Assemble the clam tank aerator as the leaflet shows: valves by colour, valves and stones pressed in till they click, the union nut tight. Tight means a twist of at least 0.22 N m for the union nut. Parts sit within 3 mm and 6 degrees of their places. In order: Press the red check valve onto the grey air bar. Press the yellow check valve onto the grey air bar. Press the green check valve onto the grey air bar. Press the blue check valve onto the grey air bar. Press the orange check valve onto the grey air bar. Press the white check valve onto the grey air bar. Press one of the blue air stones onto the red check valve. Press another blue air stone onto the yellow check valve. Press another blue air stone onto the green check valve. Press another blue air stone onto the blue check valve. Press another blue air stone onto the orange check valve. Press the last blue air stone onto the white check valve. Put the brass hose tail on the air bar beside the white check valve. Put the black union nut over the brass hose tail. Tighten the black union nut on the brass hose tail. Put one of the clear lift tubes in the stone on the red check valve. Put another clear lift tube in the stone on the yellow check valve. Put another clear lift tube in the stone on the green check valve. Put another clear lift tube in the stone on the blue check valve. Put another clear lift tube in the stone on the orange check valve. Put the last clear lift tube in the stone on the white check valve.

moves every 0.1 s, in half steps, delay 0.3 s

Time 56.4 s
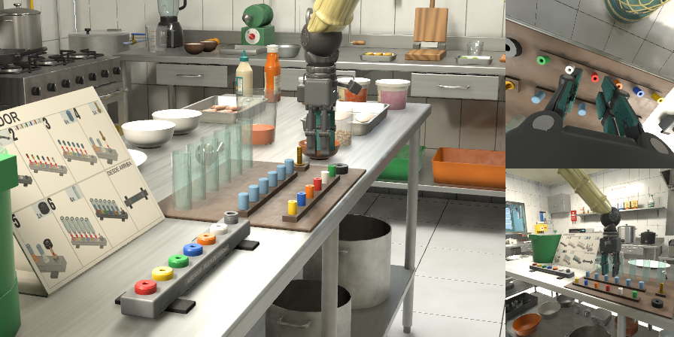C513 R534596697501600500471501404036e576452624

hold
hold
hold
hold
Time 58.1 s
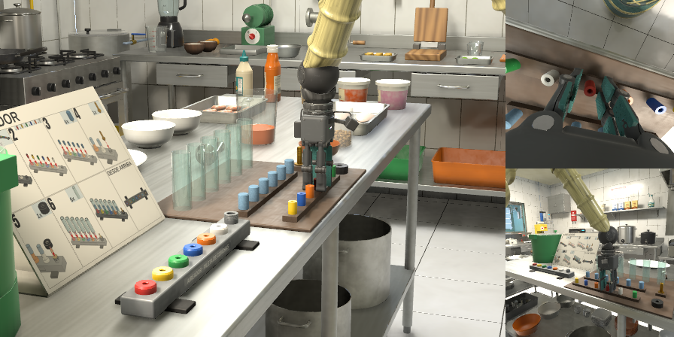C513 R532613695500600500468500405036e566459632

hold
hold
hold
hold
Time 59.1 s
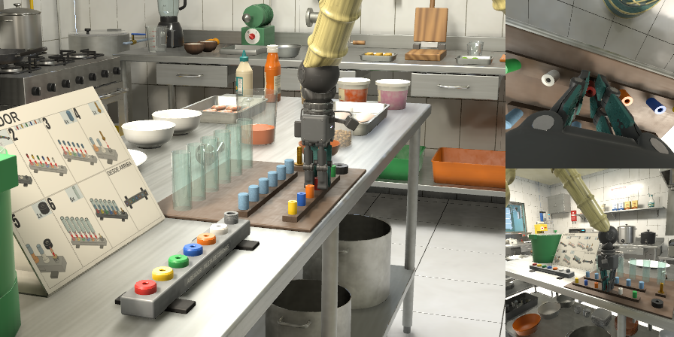C513 R533613695500600500468500405013e567458632

R480430455e554468452
R467442430e558460474
R460462413e550464490
R454480407e536476493
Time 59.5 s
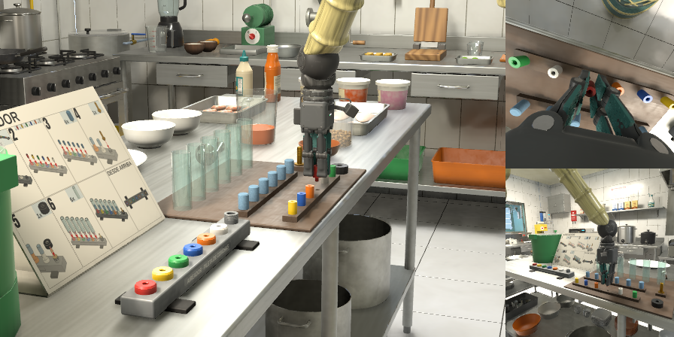C513 R532604693500600500468500405013e572455625

R453492401498500499500e523488494
R451498400e514490500
R453500401e508494498
R453500401e503496502
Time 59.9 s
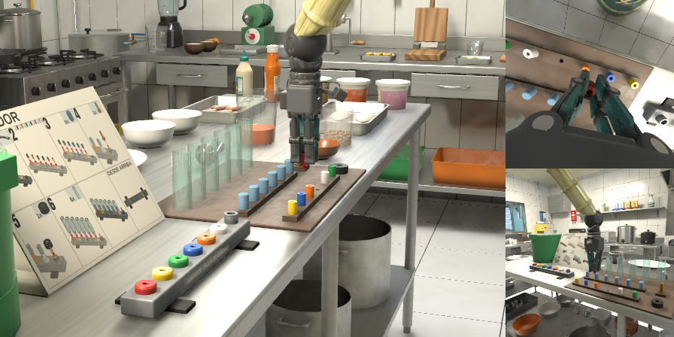C513 R523595675500600501468501405013e583448620

R453500401e499498512
R453500401e495500511
R453500401e489506505
R451500400e486510496
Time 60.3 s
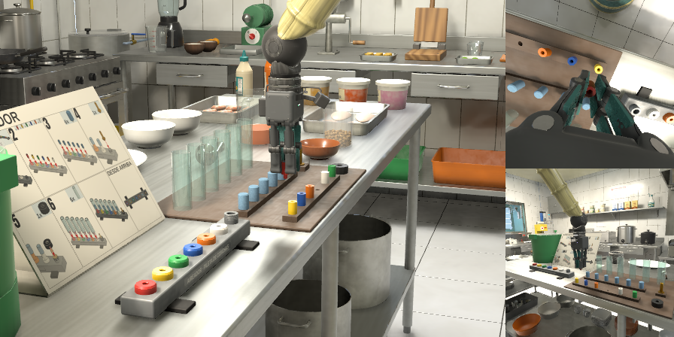C513 R513594653501600501468501405013e585447618

R451500400e481512499
R453500401e476514508
R453502401e474518507
R453502401e473524497
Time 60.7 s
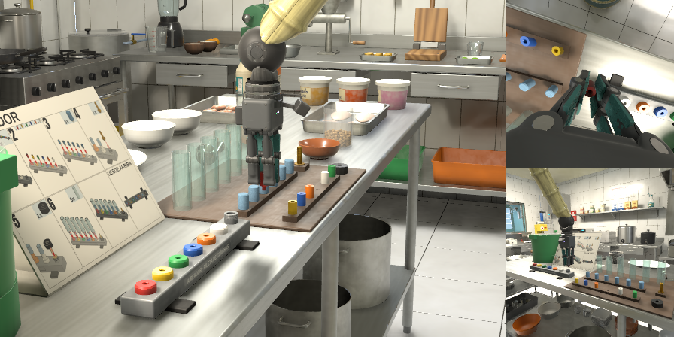C513 R502594630500600501468501405013e583449617

R453502401e470526494
R453500401e466528497
R453500401e463532494
R453500401e462536496
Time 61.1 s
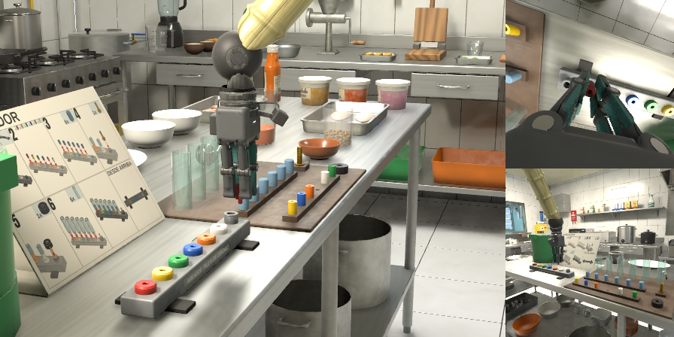C513 R492594608501600500468500405013e578453616

R453502401e459542497
R453502401e460546488
R453500401e459550482
R453500401e456556483
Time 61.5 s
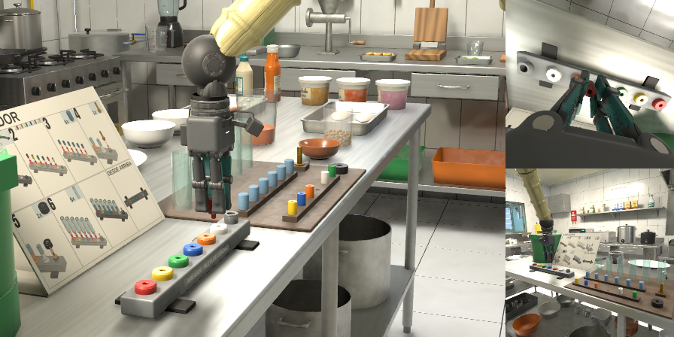C513 R481594586501600500468500405013e570461614

R454502404e454562486
R456506408e453568488
R459508415e458568484
R470510434e473556479
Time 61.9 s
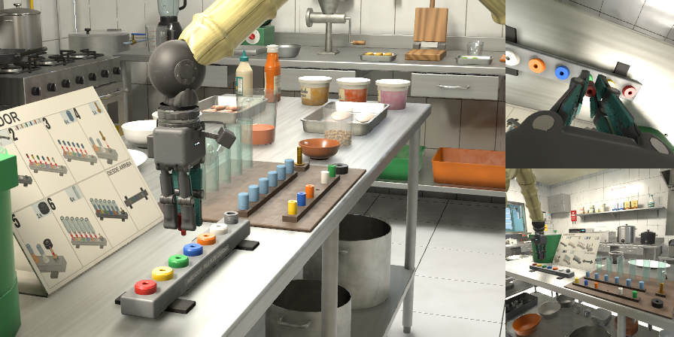C513 R471594564501600500468500405013e561472610

R481510456e480540487
R492506480e488520499
Re496504502
hold
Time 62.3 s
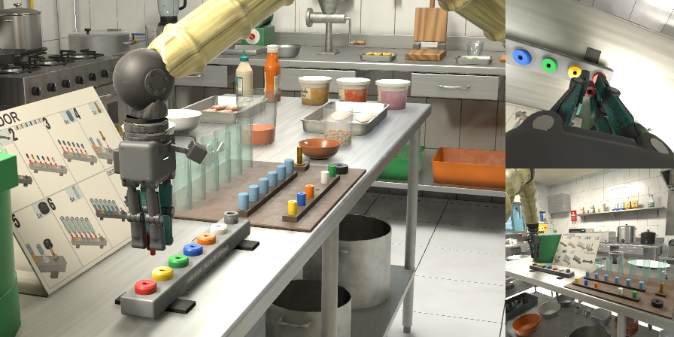C513 R462595546501600500467500405013e552487606

hold
R499518494
R495534489
R497538491502500501500
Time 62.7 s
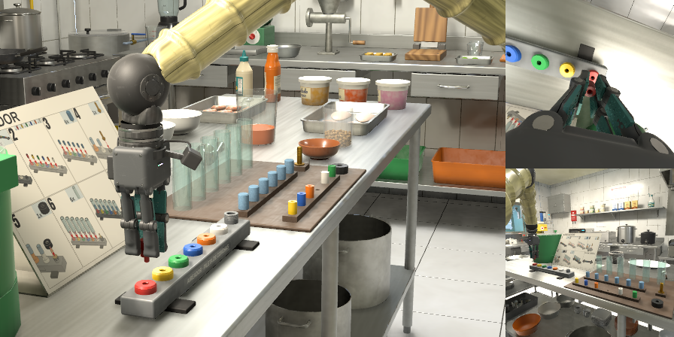C513 R461596543500600499468499405013e551489606

R501532496
R503526499e488516507
R502524501e483518515
R500532500e483520515
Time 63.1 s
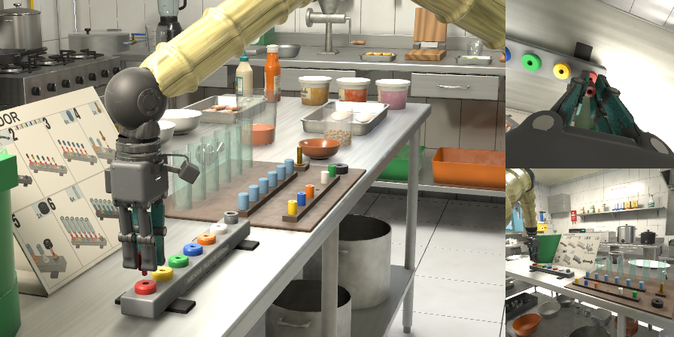C513 R460602542500600500468500405013e549493604

R500538500e484522509
R500534500
R500526500
R500512500
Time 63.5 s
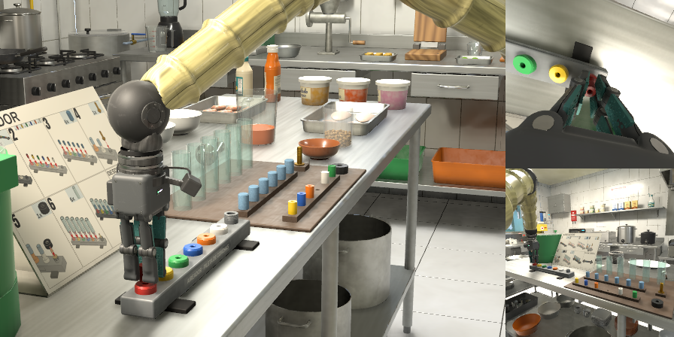C513 R460606542499600500468500405013e547496606

R500498500
R500496500
hold
hold
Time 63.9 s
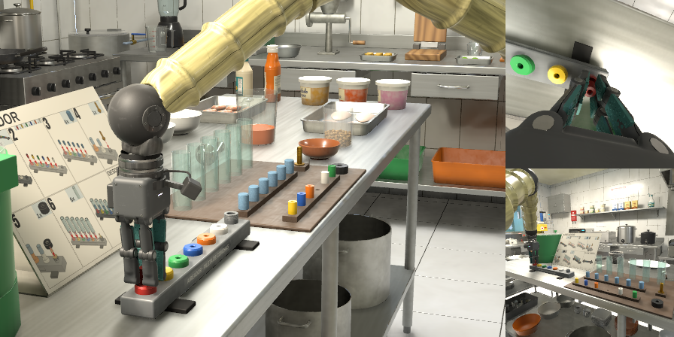C513 R460607542499600500467500405013e546497607

R500498500500500500521
R500500500
hold
hold
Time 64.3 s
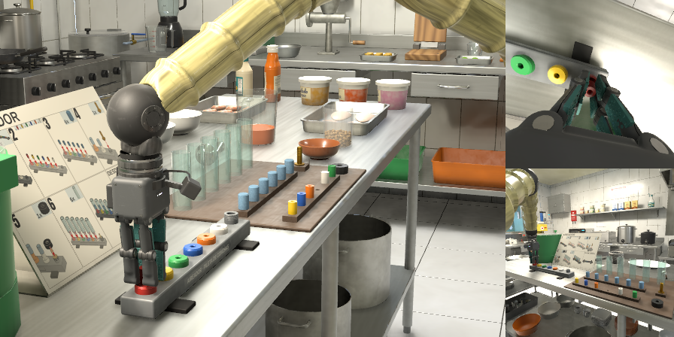C513 R460607542500600500468500405014e547496607

R500496500
R502488501
R502470501
R504454508
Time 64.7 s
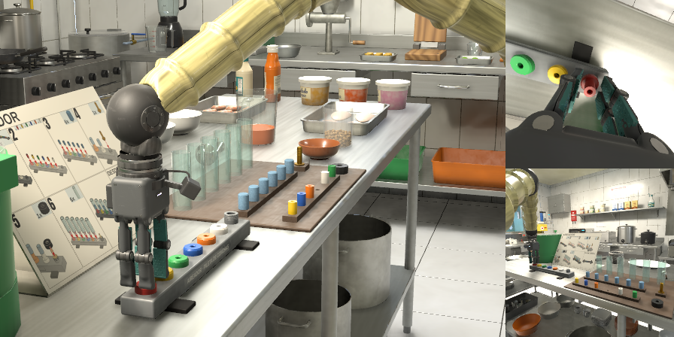C513 R460607542500600500468500405035e546496607

R522458539
R540472573
R550482594
R553490598e523432573
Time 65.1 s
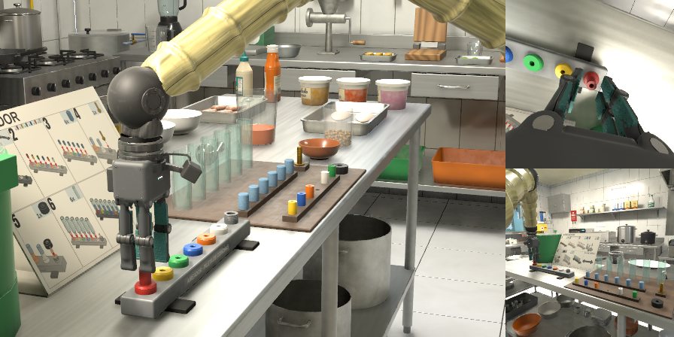C513 R461600543500600500468500405035e548493608

R553496598
R551500599
R551500599
R553498598
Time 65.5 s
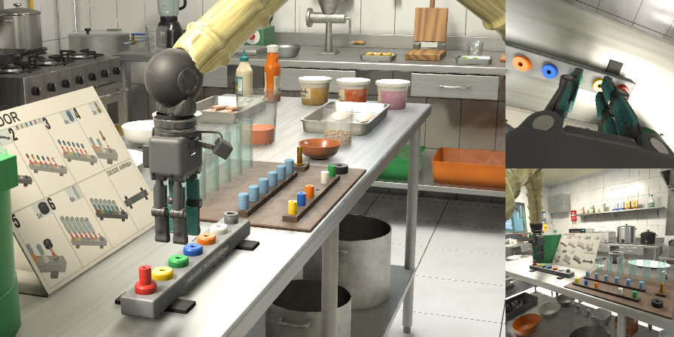C513 R472596564499600500468499405035e554476621

R551498597
R551500597e525462570
R553500598
R553500598
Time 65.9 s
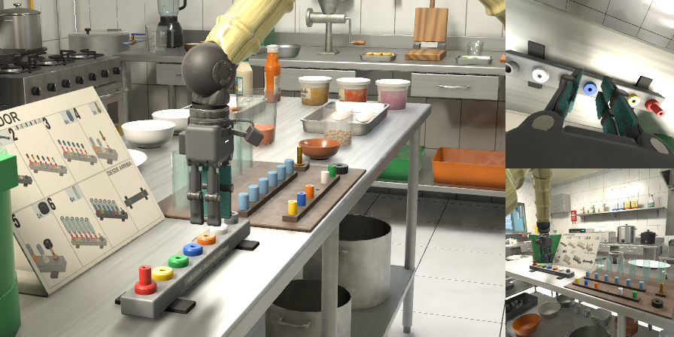C513 R483596586499600500468499405035e561464636

R552500595
R551500597
R553498598
R553500598e535478569
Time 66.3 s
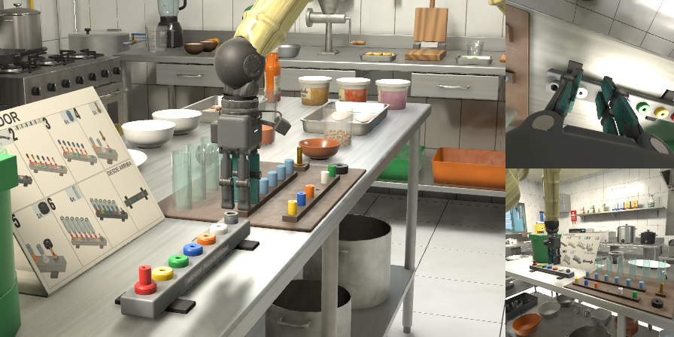C513 R495597607499600499468499405035e568455651

R551502597501500498500
R551506597
R548512590
R543518579
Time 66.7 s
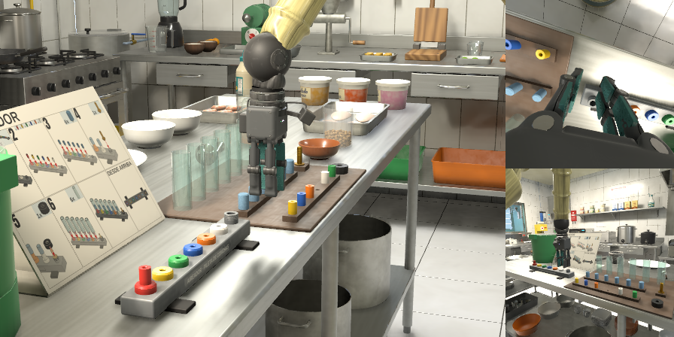C513 R506597629499600499468499405035e576449665

R528524555
R516528530
R505518511
R502506501
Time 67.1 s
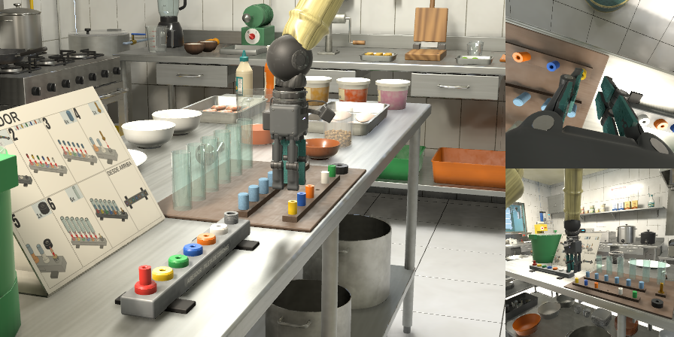C513 R516600648499600499468499405035e583447678

hold
hold
R498516499
R498532499e476520501
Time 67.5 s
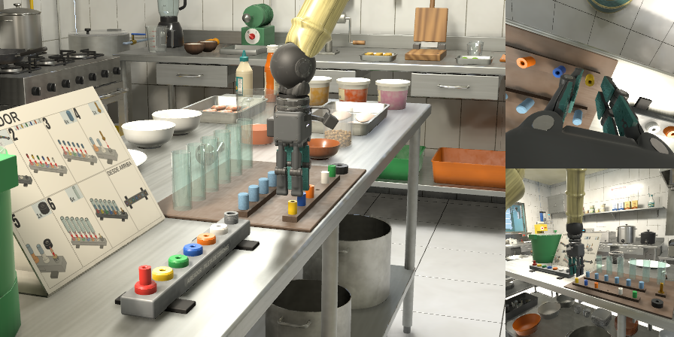C513 R518603650500600500468500405035e582448679

R497538501e472522498
R497536501
R501526498
R501514498
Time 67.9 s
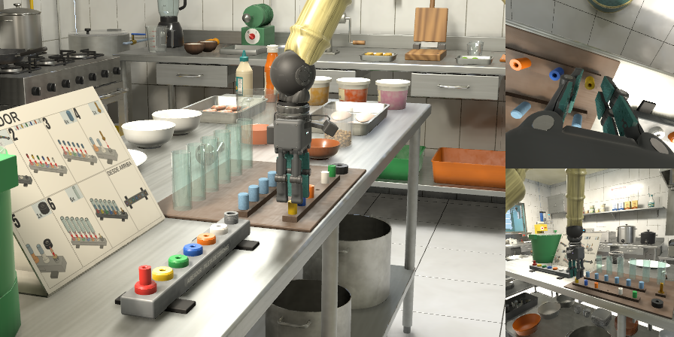C513 R517608650500600500468500405035e579450678

R501506498
R500502500
hold
R501498498500500500466
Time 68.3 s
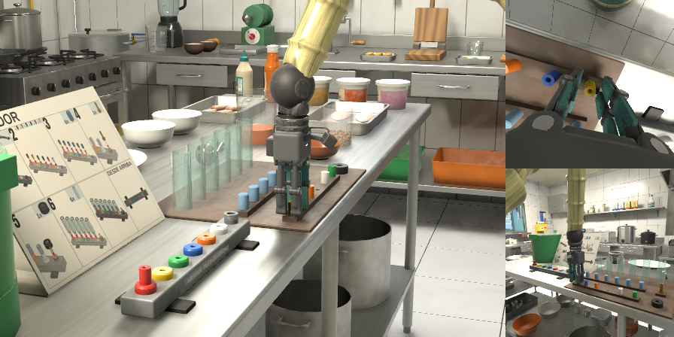C513 R517613650500600500468500405035e574453677

hold
R500498500
hold
hold
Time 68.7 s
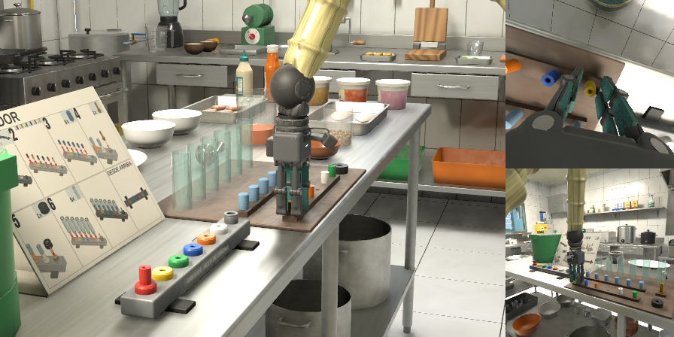C513 R517613650500600500468500405026e574453677

hold
R501496498
R501490498
R500476500
R499462497
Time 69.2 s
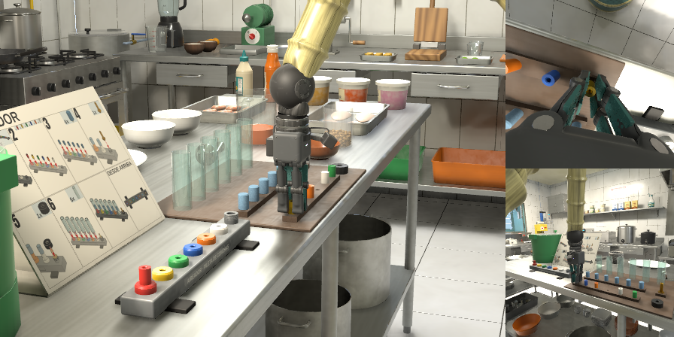C513 R517613650500600500468500405013e574453677

R492444483
R482432466
R468442443
R459460425e491500470
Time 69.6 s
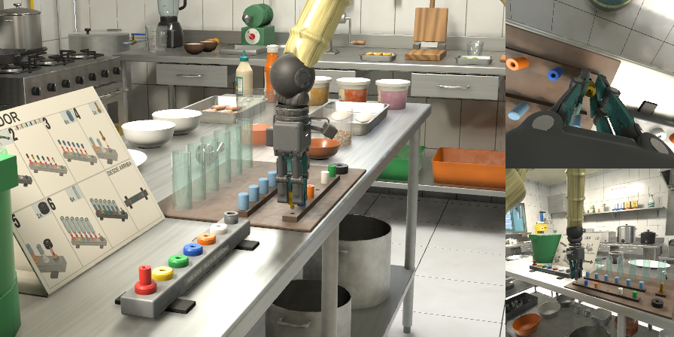C513 R517606650500600500468500405013e578450678

R450478416
R450488413
R451494412
R452498410
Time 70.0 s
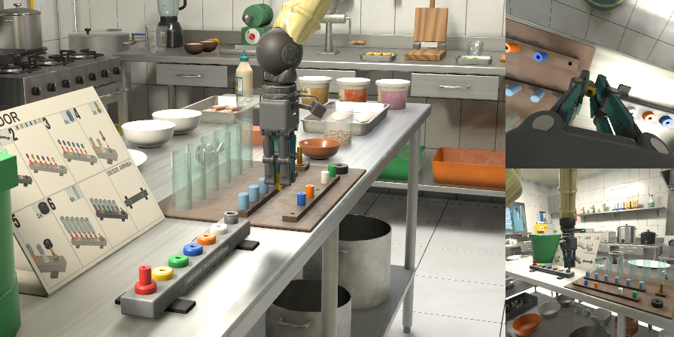C513 R509595636500600501468501405013e581447673

R451500412
R451502412e464528449
R451502412e463532451
R451500412
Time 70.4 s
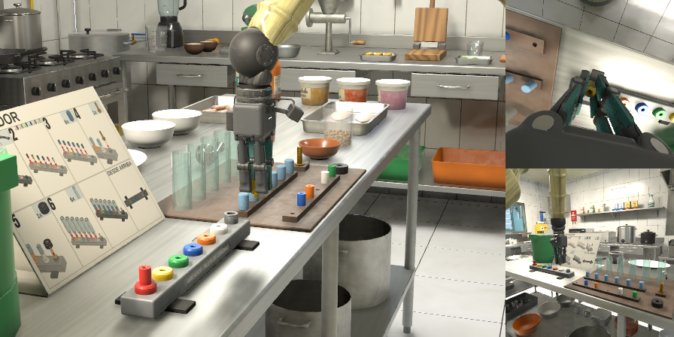C513 R498594616501600501468501405013e573451660

R451500412
R451500412
R451500412
R451500412
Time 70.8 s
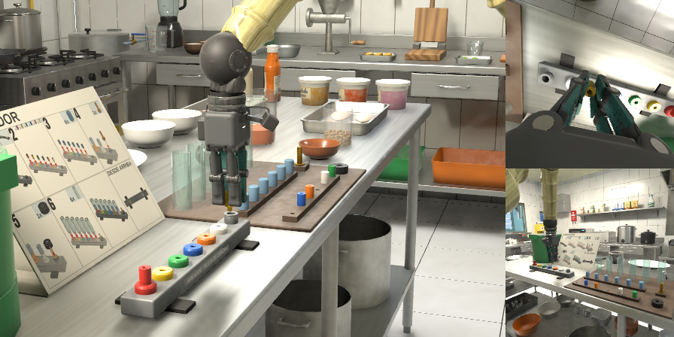C513 R487594597501600500468500405013e565458647

R451500412e469546446
R451502412e470550448
R454504418
R460506427
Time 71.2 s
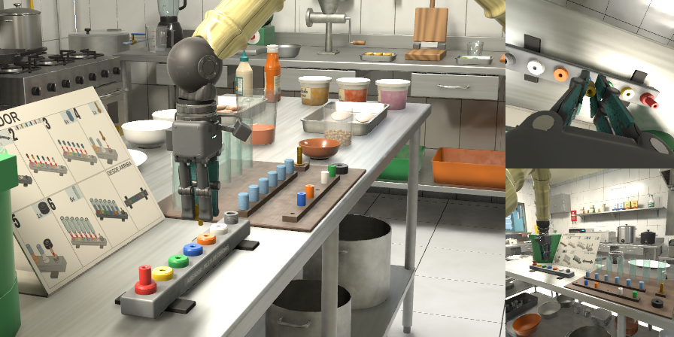C513 R476594577501600500468500405013e559466634

R469508446
R480510465
R491506484
R498500496
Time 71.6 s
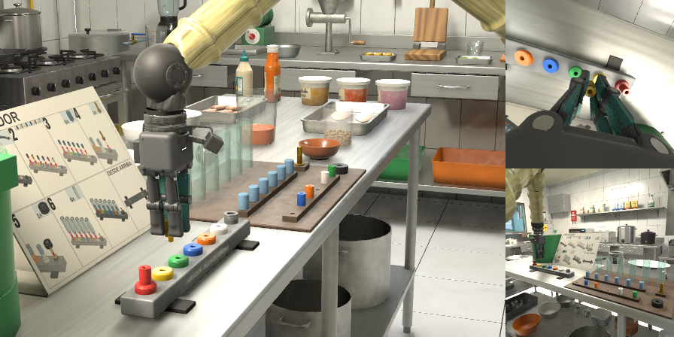C513 R467595559501600500468500405013e553478622

hold
hold
R499520497
R499538494
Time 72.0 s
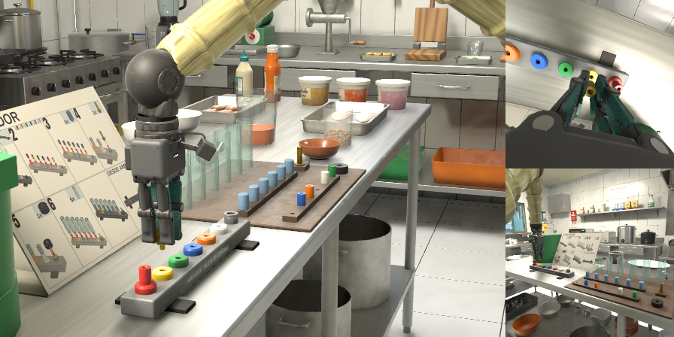C513 R465596556500600500468500405013e551481618

R498540496
R498532499498500499500
R501526498
R503526499500500500500
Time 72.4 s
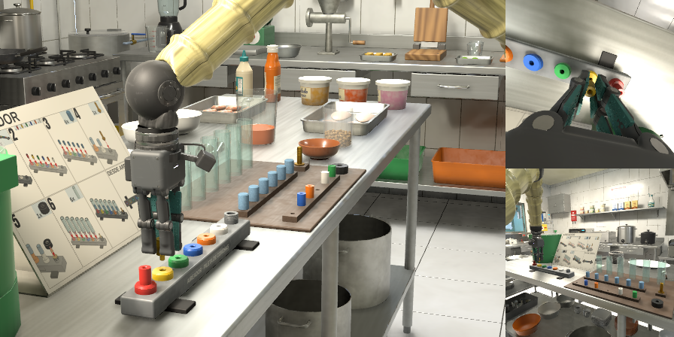C513 R464601555500600500468500405013e550484617

R500532500
R500538500
R500536500
R500526500
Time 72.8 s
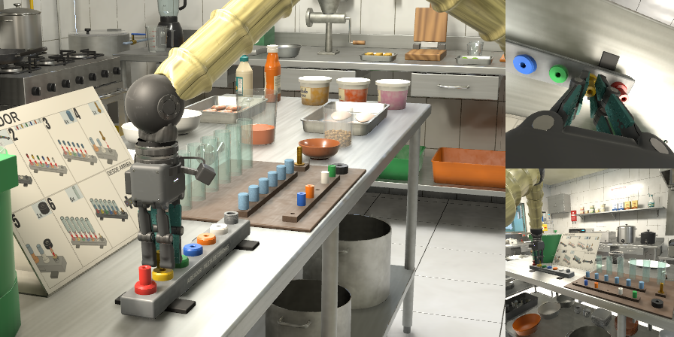C513 R465605555500600499468499405013e548487616

R500512500e495506504
R500500500
R500496500
hold
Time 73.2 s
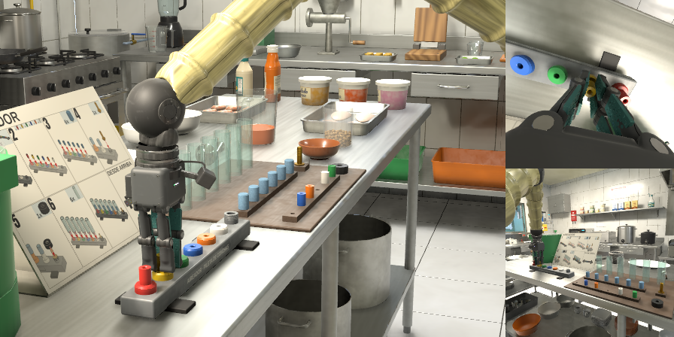C513 R465607555500600499467499405013e548488616

hold
R500498500500500500521
R500500500
R500502500
hold
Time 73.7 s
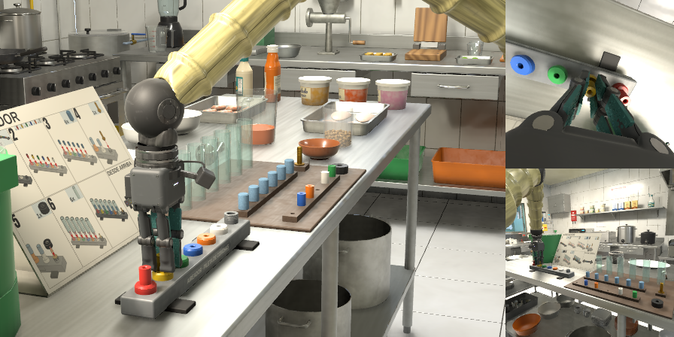C513 R465607555501600500468500405013e548487617

R500496500
R500488500
R502468501
R506454509
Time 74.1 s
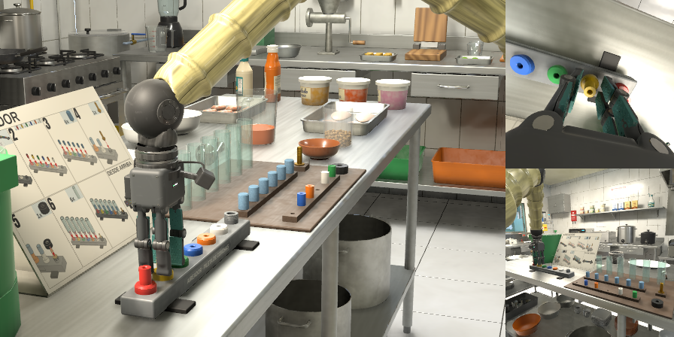C513 R464607555501600499467500405035e548488617

R520458542
R535472577
R544484597e523442570
R546492600e523446573
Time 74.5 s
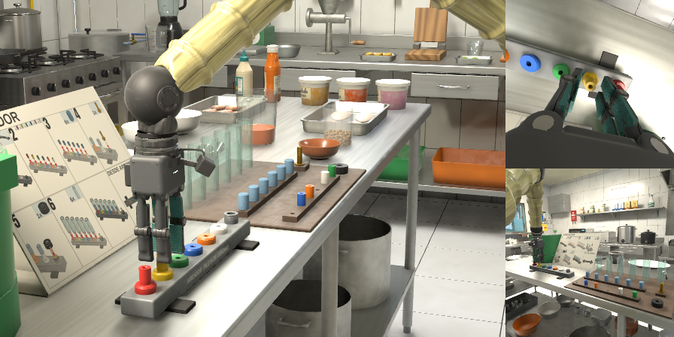C513 R465601556501600499468500405035e550484618

R547498599e525452570
R547500599e527456568
R549498600e528460567
R548498602e529462568
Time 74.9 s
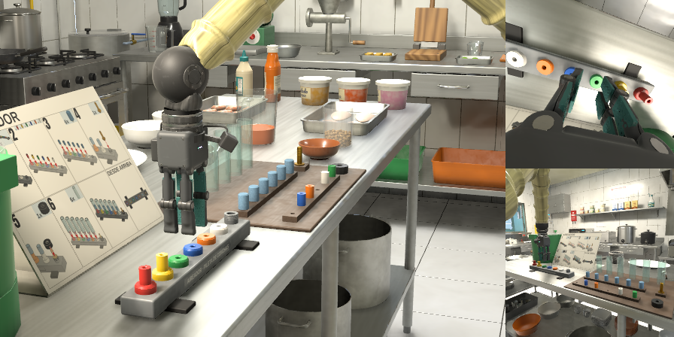C513 R473597576500600499467499405035e555471632

R548500602e530466566
R547500599e530468566
R547500599e532472564
R547498599e534474564
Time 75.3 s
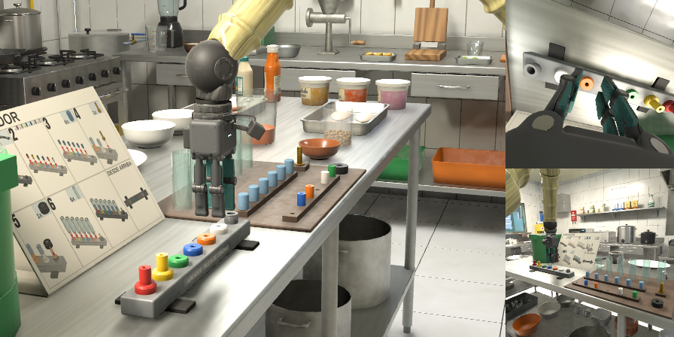C513 R484597598500600499468499405035e562461647

R546500600e535476567
R546498600e536478565
R547500599e539480564
R547500599e539482564
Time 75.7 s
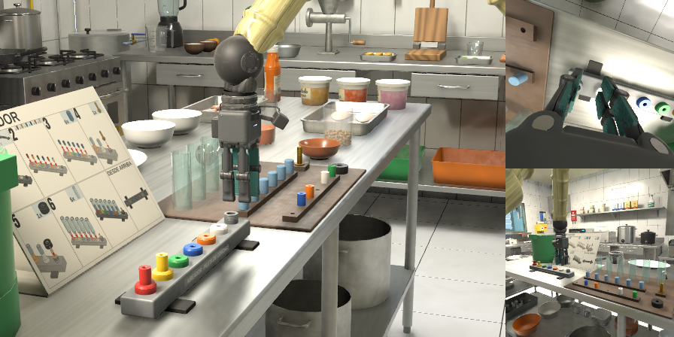C513 R495597620500600499468499405035e569455662

R547500599e542484564
R546498600e544486563
R546500600e544488563
R547498599e547490563
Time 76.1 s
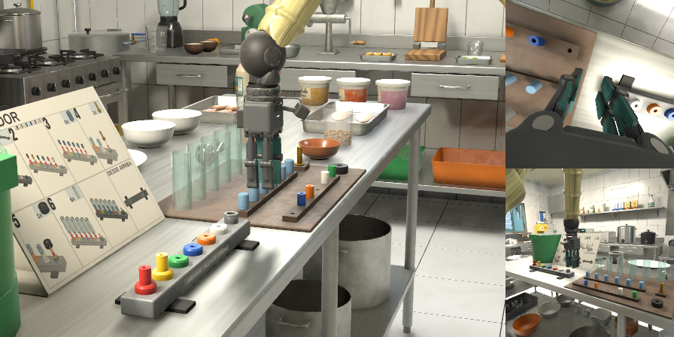C513 R505597643500600499468499405035e578450678

R545498598e548492561
R545500598e551494561
R546500600
R546500600
